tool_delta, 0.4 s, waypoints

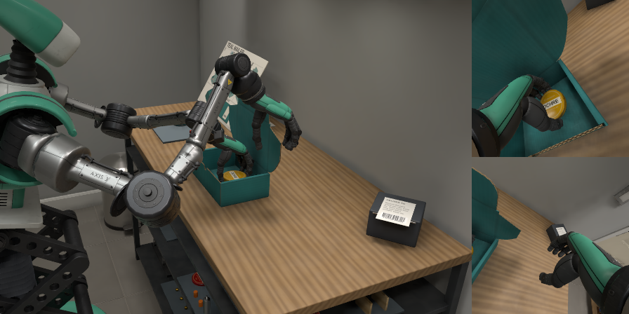R 94 438 1034, 0 100 0, 97 0 25, 52, tips 15 13 124, 21 80 125, 4 80 125, -13 81 122, -28 83 109. L 3 625 1224, -1 100 0, -91 -1 -42, 67, tips 16 -6 125, 21 -88 125, 4 -88 125, -13 -83 121, -28 -91 108. Base. Camera 1452, 0 42 91, 100 -1 0

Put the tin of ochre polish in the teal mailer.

R500500500500500500499t500500500i500500500m500500500r500501500l500500500 L499500532500500499485t500487500i500508500m500506500r500499500l500504501 B500500500
